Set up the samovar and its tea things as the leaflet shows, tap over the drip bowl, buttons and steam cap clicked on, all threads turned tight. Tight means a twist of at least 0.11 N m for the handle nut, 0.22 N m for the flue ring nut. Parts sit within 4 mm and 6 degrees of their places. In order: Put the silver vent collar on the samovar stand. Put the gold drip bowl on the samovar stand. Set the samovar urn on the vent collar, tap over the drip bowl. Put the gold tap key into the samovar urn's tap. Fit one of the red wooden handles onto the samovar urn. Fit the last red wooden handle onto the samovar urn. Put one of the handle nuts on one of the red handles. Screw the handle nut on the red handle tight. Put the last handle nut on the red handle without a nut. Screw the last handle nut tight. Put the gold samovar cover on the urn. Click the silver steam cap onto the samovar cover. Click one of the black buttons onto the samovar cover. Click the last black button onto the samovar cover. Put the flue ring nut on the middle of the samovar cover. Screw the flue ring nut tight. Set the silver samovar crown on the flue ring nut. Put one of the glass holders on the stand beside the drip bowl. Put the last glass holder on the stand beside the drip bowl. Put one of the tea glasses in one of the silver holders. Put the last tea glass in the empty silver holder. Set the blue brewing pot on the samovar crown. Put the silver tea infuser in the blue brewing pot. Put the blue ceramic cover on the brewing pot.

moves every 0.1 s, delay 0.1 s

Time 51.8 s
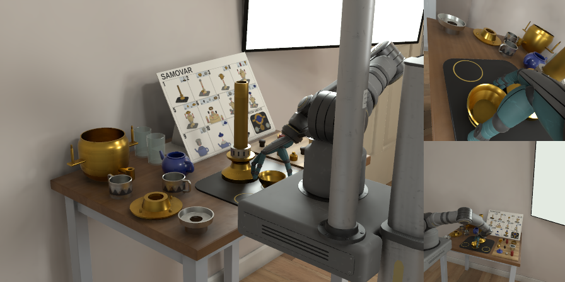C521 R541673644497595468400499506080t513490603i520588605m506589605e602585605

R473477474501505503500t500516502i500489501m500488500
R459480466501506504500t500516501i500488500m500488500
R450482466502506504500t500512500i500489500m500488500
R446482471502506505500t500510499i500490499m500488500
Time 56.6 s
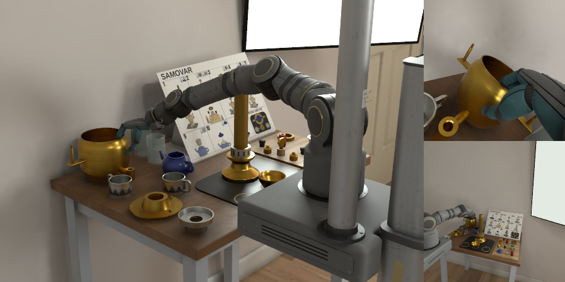C521 R437660661465593494415471545010t513529605i520555606m505548605e537596613

Rt500505500m500495500
Rt500505500m500499500
Rt500505500m500500499
Rt501511496i499493498m499493496
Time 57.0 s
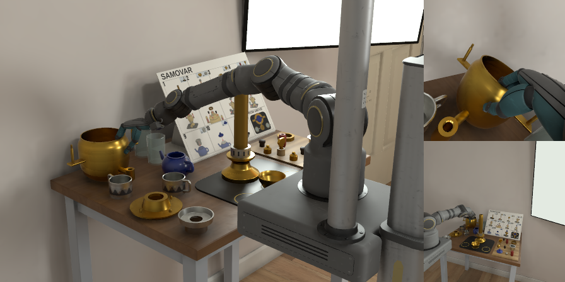C521 R437660661465593494415471545005t513533605i520555606m506546606e537596613

Rt502522489i498487496m498486493
Rt504530482i497483494m498482490
Ri498486495
Rt503530482m496483490
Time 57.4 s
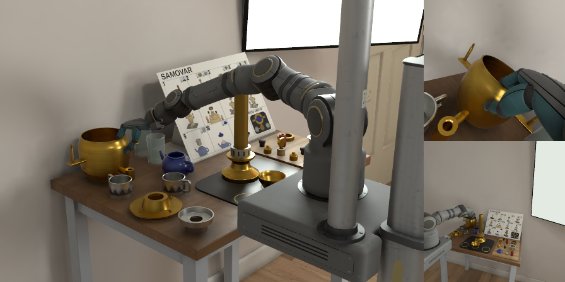C521 R437660661465594494415471545000t514535604i519548604m507544605e537596613

Ri499490497
Ri499491497
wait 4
R500498501
hold
hold
hold
R501493500502500504500
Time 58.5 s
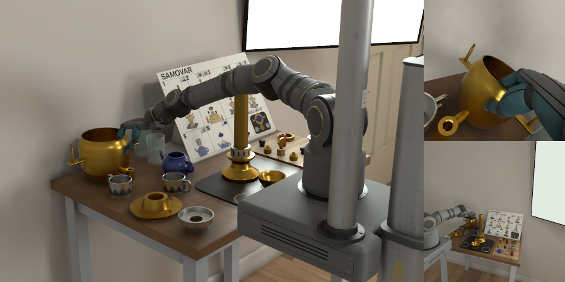C521 R437660661466594494415472545000t513535604i519548604m505543605e536596613

R501487500503500506500
R502476500503500507500
R502465500503500506500
R502450500503500505500
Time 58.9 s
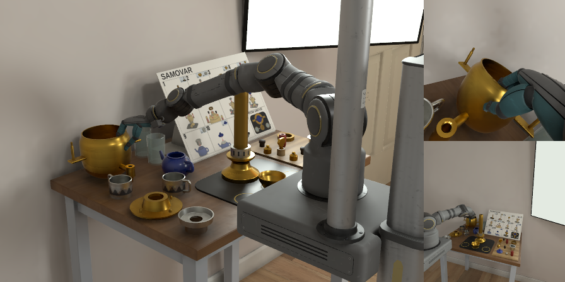C521 R437654661461592496417467544000t513534604i519549604m505542605e540593614

R505437500
R508430499t503532481m499486491
R512429498
R516432498501499501500
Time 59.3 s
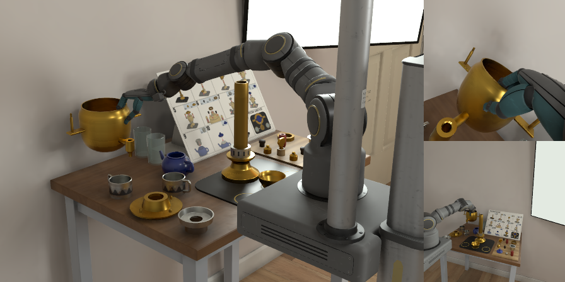C521 R439635661460591497417465544000t513534604i519549604m505542605e543582612

R521434498
R528437499
R534440498
R541444498500499502500
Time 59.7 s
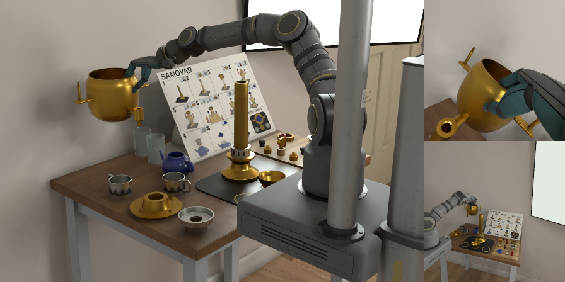C521 R449610661460592497417465543000t513534604i519549604m505542605e552565606

R546449498
R552455498e538476482
R555459497501499501500e538478479
R558464496e539481477
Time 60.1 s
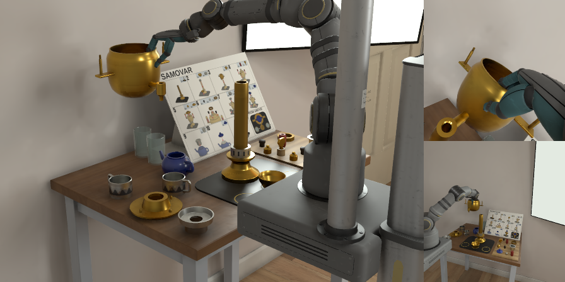C521 R466594660460592496416465543000t513534604i519549604m505542605e566556600

R560469497e539485477
R563474497500499501500e539488477
R564477497e537491477
R565480497e536494476
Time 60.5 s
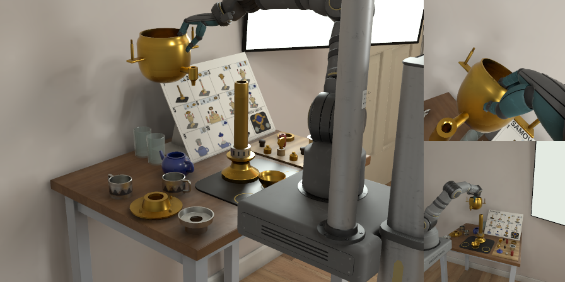C521 R489585658461592496416466542000t513534604i519549604m505542605e579551591

R566483497e534497476
R566487497500499502500t502532481i499491497e533500477
R567489497e531502479
R566492497501498502500e529505480
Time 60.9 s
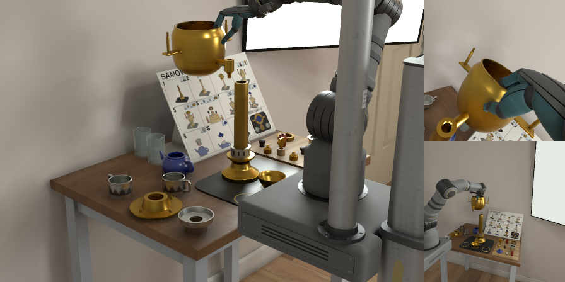C521 R512580657461592496416466542000t513534604i519549604m505542605e591550582

R565496497
R558501497
R547505498500499501500
R529504499
